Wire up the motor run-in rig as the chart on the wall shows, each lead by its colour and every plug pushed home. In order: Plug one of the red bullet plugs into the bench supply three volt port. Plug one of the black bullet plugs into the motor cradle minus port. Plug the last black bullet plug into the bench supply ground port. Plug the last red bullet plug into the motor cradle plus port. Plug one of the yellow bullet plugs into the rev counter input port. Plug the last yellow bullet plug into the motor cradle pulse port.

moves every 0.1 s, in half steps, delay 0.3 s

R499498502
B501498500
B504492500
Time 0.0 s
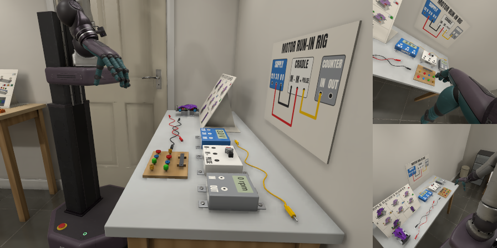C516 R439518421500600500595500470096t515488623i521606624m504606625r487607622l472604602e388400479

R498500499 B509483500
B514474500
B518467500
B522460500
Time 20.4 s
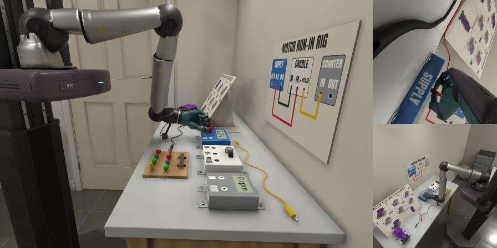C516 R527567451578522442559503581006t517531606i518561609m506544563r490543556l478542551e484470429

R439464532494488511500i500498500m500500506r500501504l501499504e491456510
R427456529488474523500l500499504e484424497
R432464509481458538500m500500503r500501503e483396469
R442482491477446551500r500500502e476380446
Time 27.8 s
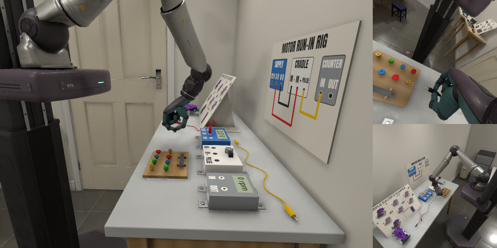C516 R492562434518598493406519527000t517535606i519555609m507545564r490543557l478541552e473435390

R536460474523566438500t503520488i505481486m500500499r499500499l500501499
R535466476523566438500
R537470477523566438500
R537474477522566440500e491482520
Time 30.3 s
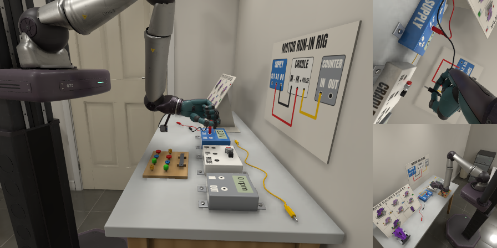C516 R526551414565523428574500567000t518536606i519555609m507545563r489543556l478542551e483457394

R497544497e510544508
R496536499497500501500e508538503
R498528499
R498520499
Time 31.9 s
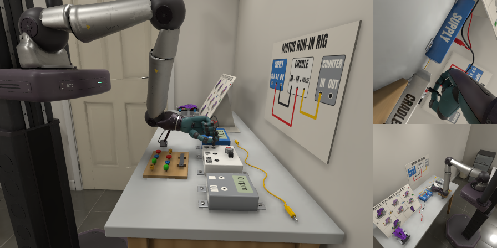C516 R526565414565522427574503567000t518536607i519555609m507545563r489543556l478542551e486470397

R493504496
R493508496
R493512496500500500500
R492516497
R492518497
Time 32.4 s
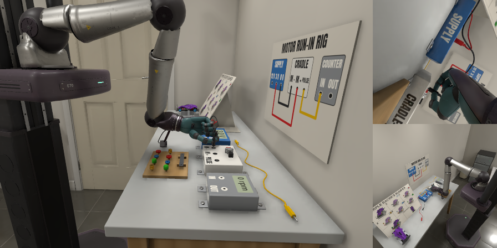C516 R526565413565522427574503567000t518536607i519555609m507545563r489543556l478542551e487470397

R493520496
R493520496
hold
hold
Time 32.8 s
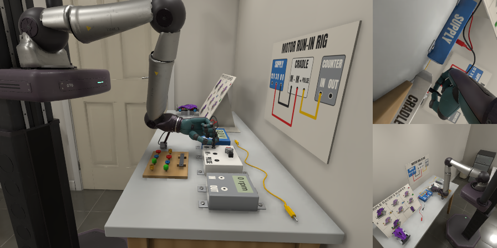C516 R526567414565521427574502567000t516536607i519555609m507545563r489543556l478542551e487472398

hold
R495502496
R497496497
R497494497
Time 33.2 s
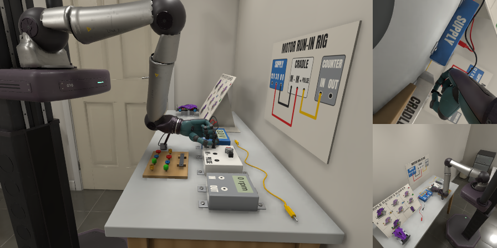C516 R526568414565521427574502567000t516536607i518555609m507545563r489543556l478542551e487473398

R497492497
hold
hold
hold
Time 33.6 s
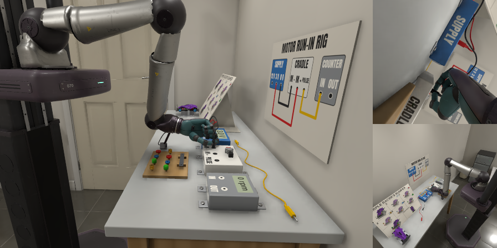C516 R526567414565522427574503567000t517536607i519555609m507545563r489543556l478542551e487472398

R499498497t501510495i502489493
R498500499t499500500i500499500
Rt500498500i499502500
R496504499t500495501i497503499
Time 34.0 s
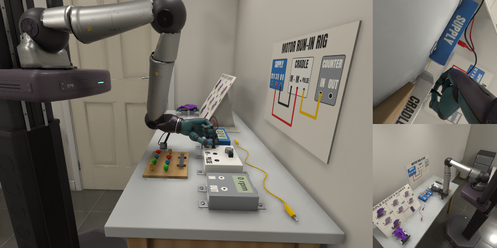C516 R526567414565522427574503567000t518536607i520555609m507545563r489543556l478542551e487472398

Rt500490500i498511499m500499503r500499502l500499501
R497498501t500492501i498511498m500499507r500500504l501497503
R485490514t500497499i499507499m500498507r500499504l500499504
R470480532502498501500i499501499m500500506r501497504l501499503e500496513
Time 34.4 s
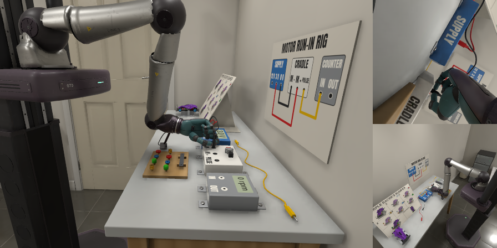C516 R526568413565522427574503567007t517531607i519560609m507545564r490543556l478542551e487472398

R455464554512492502500i500499500m499500504r501497504l500501504e497482508
R449454572527486502500m499500503r500499505l501499504e496470494
R456460576546476507500m500500502l501499504
R470476572564468511500r500500502
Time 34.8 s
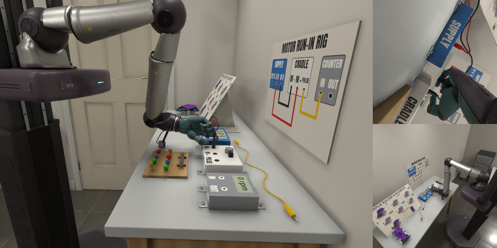C516 R522565418565523428573503568012t517528606i517567607m506544572r490540562l478540556e487471399

R479492569573464520500r500500501
R484498568577464528500
R487500571573468539500
R488502574570472549500
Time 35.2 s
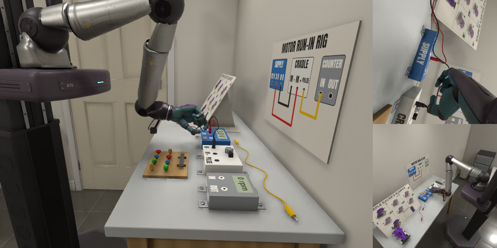C516 R517561432573547451562483576012t517528606i517566608m506543574r490540566l479539559e485464393

R490504581565478559500e468468424
R493504586558486568500
R493506597549498573500
R494508606539510578500
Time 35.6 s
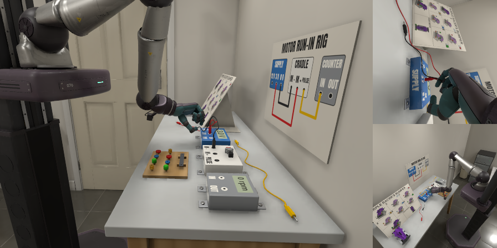C516 R515563446562578488556467576012t517528606i517566608m506543574r490540566l479539560e480458381

R493510618529526577500
R489510627520542572500
R487514628515556558500
R485520621509564543500e510492668
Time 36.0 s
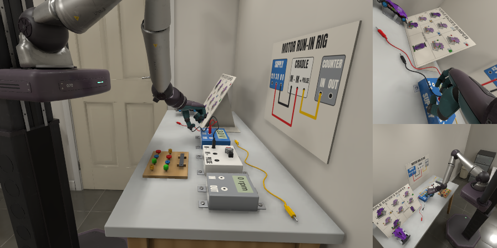C516 R512566464523597508572477566012t517528606i517566608m506543574r490540566l479539560e480454383

R488530589504554527500
R489536553499536515500
R493530521498518506500
R496518507
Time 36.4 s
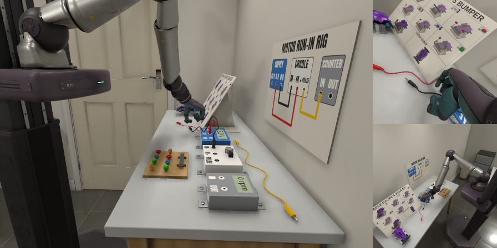C516 R510570485498599512593498537012t517528606i517566608m506543574r490540566l479539560e482451409

hold
R497500501501502498500
hold
hold
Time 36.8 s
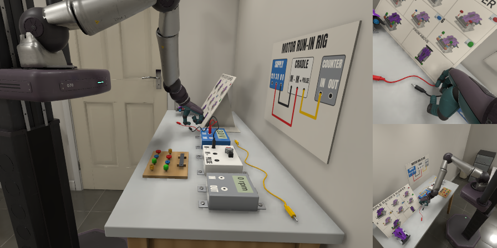C516 R509574487496599511595501530012t517528606i517566608m506543574r490540566l479539560e483454415

hold
R496504505
R494510513
R490518524
R487524532
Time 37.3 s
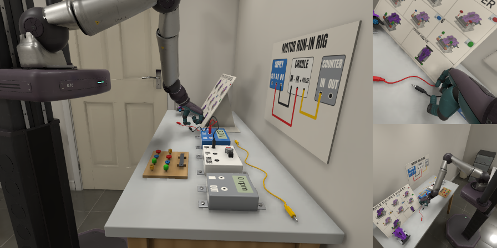C516 R509574488497599512596500529012t517528606i517566608m506543574r490540566l479539560e483455415

R489530532
R491534528500502500500
R492532516
R494526511
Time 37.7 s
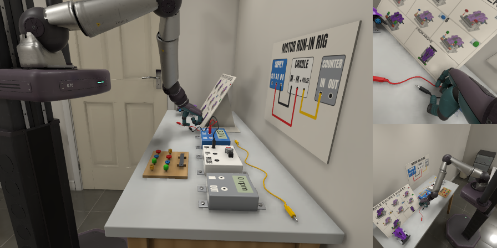C516 R508577492497599512596500529012t517528606i517566608m506543574r490540566l479539560e484459420

R497516503
hold
hold
hold
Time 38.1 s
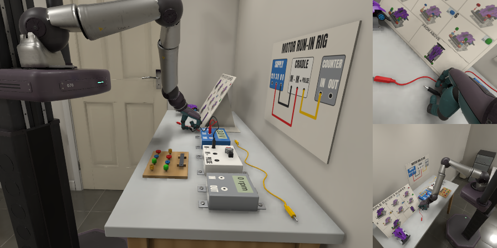C516 R507583495496599512596500528012t517528606i517566608m506543574r490540566l479539560e484463423

R496498499t500505500i500495500
R498496499
hold
Ri501495500
Rt500501500i501495500
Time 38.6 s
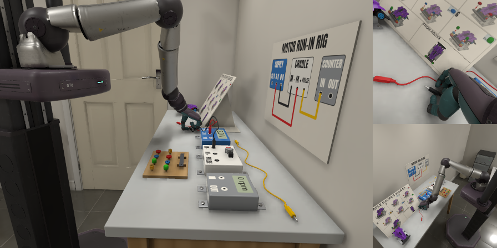C516 R507583495497599512596500528009t517530606i518564608m506543574r490540566l479539560e484463423

R496498499t500502500i501495500
Rt500503500i500495500
Rt500503500i500497500
Rt501503498i501496498m500500499r500500499l500500499
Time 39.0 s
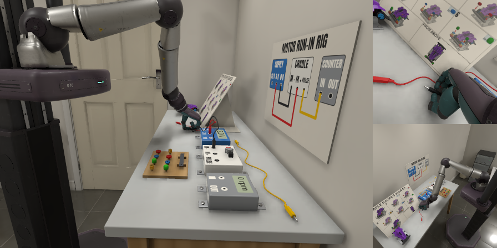C516 R507583495497599512596500528003t517533606i519559608m506543574r490540566l479539560e484463423

Rt501503498i501495497m500500498r500501498
Rl500501498
Rt500503499m500500498r500501498
hold
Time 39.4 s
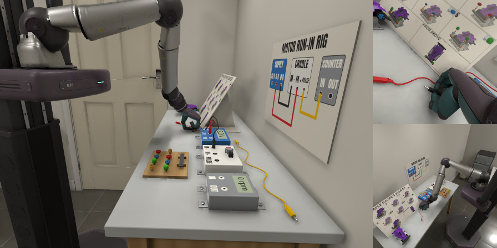C516 R507583495497599512596500528000t518535606i519557608m507543573r490540566l479539559e484463423

R498498499
R498496499
R498492499
R498480499
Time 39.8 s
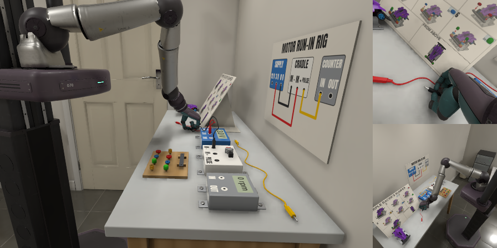C516 R507583495497599512596500528000t518535606i519556607m507544571r490541563l479540557e484463423

R498466499t501505498i501495498m500500499r500500499l500500499
R499450497e492464491
R499442497t500506497i501494497r500500499
R499440497
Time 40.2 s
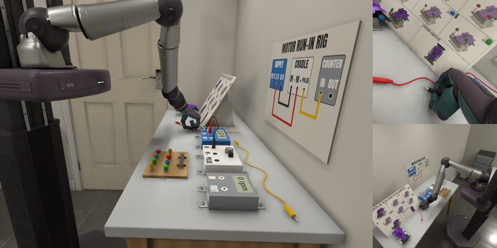C516 R507580495497599512596500528000t518535606i519556608m507544571r490541563l479540557e484461422

R498446499t500507497i501493496m500500499r500500499l501500499
R496460499t501508497i502492496
R498476499
R498488499t501509496i502491495m500500499r500501499l500500499
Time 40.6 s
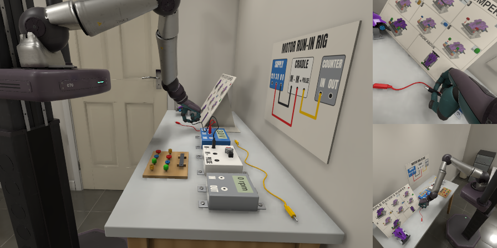C516 R507571495497599512596500528000t518535606i519555608m507544570r490541562l479540556e482453421

Rt501510495i501490494m500500498
Ri501489493r500500498
Rt501511494l500500499
hold
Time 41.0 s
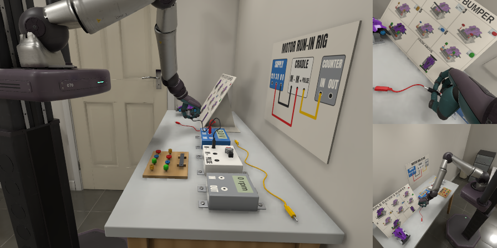C516 R507568495497599512596500528000t518536606i520555608m507544568r490541561l479540555e481450420

Rt501512493i503488492m500501499r499501499
R501488490495500496500
R504472476485500489500t501514493i503486491l500501499
R511452453467500479500
R519432428449500470500t501515492i503485490m500500499r500500499
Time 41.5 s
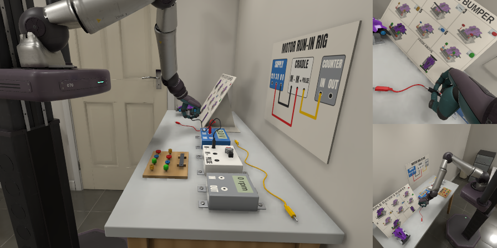C516 R507568495497599512596500528000t518535606i519555608m507544567r490541559l478540554e481450421

R528424410434500465500e448428548
R530424396422502463500t501516491i503484489m500500499l501500499e451442553
R534432391415504465500e460466558
R535440389410506468500t501517490i503483488m500500499r500501499e468488563
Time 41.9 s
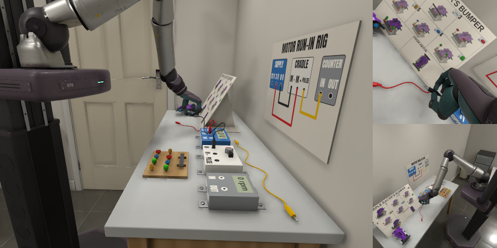C516 R510560486509599492595494529000t518536606i519555609m507545566r490542559l478541553e474439426

R537454388406508473500
R537466388404510479500t502518489i504482486m500500499r500501499
R537484388406514484500
R537502388410518487500i504481485m500500499r500500499l500501499
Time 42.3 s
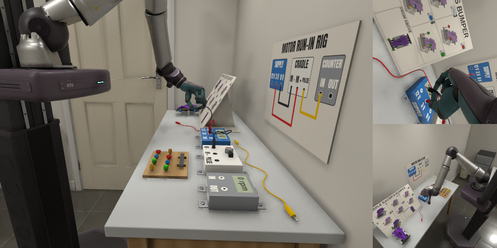C516 R517549467527581447594489532000t518536606i519555609m507545565r490542558l479541552e468435435

R533520399425516490500t502519488
R525534424449512494500
R514534450472506497500
R505522472
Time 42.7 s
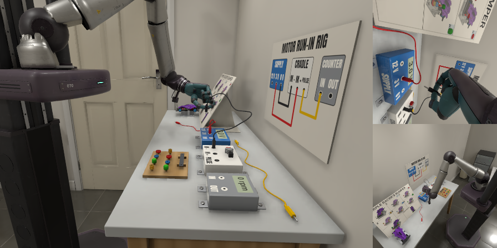C516 R524545447527540412596497528000t518536606i519555609m507545564r490543557l478542552e470446445

R500510487
hold
hold
Ri504480485m500501499r500501499l500500499
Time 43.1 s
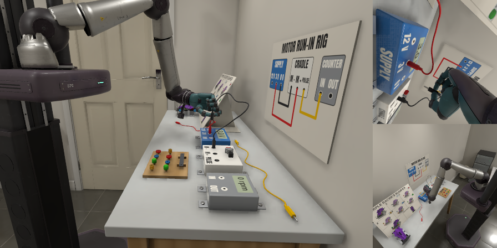C516 R526549438524524406597499524000t518536606i519555609m507545564r490542557l478542551e472453447

hold
hold
hold
hold
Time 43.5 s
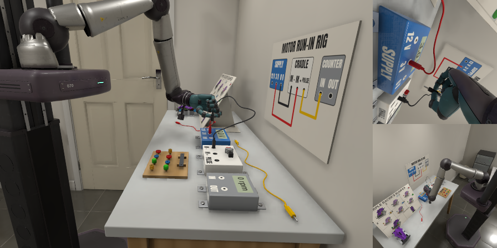C516 R526550438524523406597499524000t518536606i519555609m507545563r490543556l478542551e472453448

hold
hold
R499510497
R497522497497500501500
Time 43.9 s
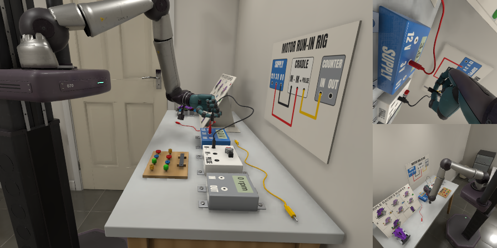C516 R526550438524523406597499524000t518536606i519555609m507545563r490543556l478542551e472453447

R497538497
R496544499497500503500
R497548497
R499544497
R497536497499500502500t502520487
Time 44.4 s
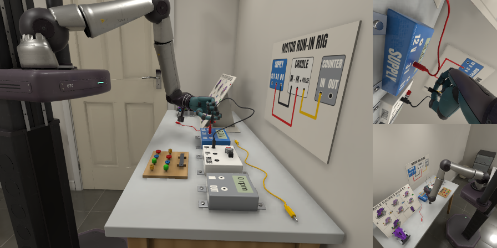C516 R526554438524523405597500524000t518536606i519555609m507545563r490543556l478542551e473458449

R497528497
R496520499
R498518499
R496514501
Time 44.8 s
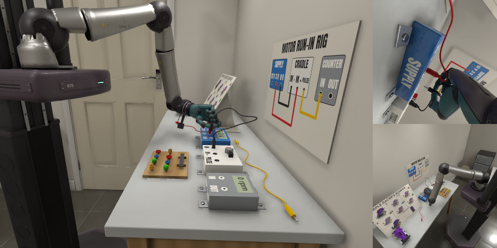C516 R526561438523522405597502524000t518536606i519555609m507545563r490543556l478542551e474464450

R494510500
R494506500
hold
hold
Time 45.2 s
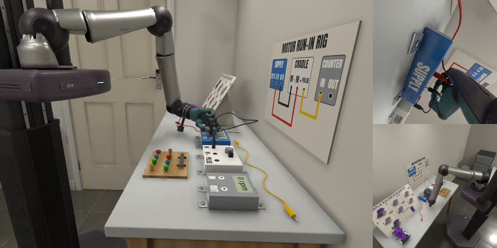C516 R526564438523522405597502524000t518536606i519555609m507545563r490543556l478542551e474466450

hold
R494504498
R492508497
R492512499
R492514499
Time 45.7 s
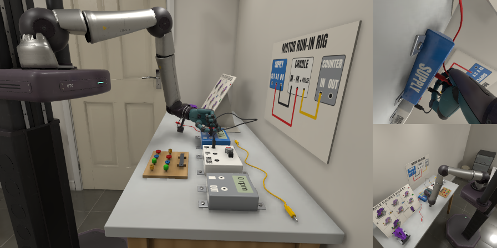C516 R526565438523522405597502524000t518536606i519555609m507545563r490543556l478542551e474467450

R492514497
R492518497
R492518497
R492518497
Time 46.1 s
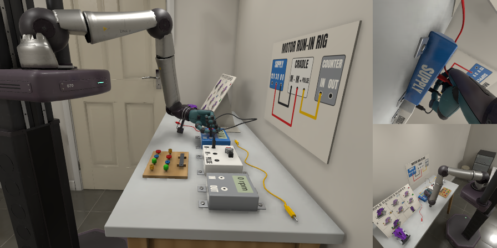C516 R526566438523522405597501524000t517536606i519556609m507545563r490543556l478542551e475468451

hold
hold
hold
hold
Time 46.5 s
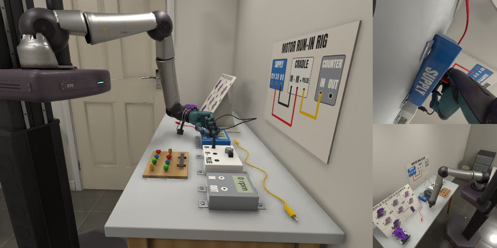C516 R526567438523522405597501524000t516537606i519556609m507545563r490543556l478542551e475470451

R495502496
R497498497
R499494497
hold
R497494497
hold
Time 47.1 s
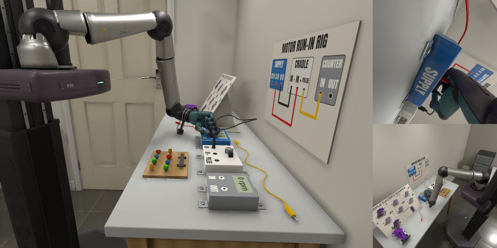C516 R526567438523522405597502524000t516536606i519556609m507545563r490543556l478542551e475469451

hold
hold
R499498497t503518489i504482487m500499501r500500501l500500501
R499500497t501508495i501493493m500499505r500500503l500500503
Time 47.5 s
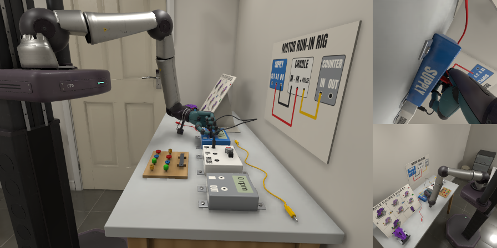C516 R526567438523522405597502524000t517536606i519556609m507545563r490543556l478542551e475469451

R499502497t500497500i499506498m499500507r500496506l501498506
Rt500492500i499510499m499499509r500497508
Rt500491501i499511500
R497496501t500493501i499506501m500499504l500500502
R494478513t500498500r500500502l500500502
R491454527i500499500
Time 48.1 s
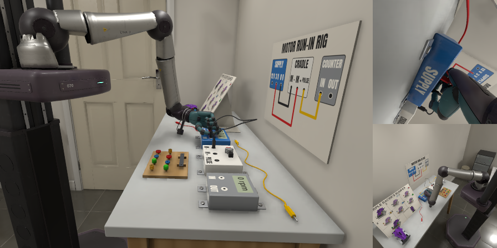C516 R526567438523522405597502524007t517532606i518563607m506544572r490540563l479540556e475469451

R487422544503500499500
R480402559508496501500l500499501
R466418584528486503500
R453452604552476509500
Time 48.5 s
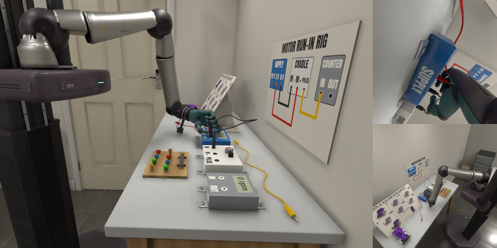C516 R525563440523522405597502524012t517528606i517566608m506543574r490540566l478540558e473464451

R444488618571470515500
R441510622580470520500l501500500
R440522623580470525500
R440528623581472529500
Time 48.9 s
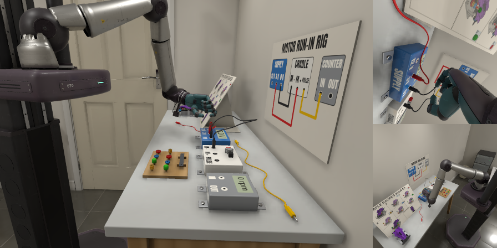C516 R520552455530540414594500533012t517528606i517566608m506543574r490540566l478539559e469448449

R442530624579472535500e523486442
R443532622577474540500
R446532623573476545500
R447536622568476550500
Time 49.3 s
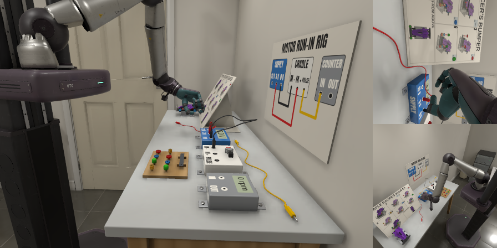C516 R511558478534578447588494548012t517528606i517566608m506543574r490540566l479539559e470442442

R450540618561478552500
R455544609553480551500
R467548582537486540500e539580473
R479548552523490525500e530576485
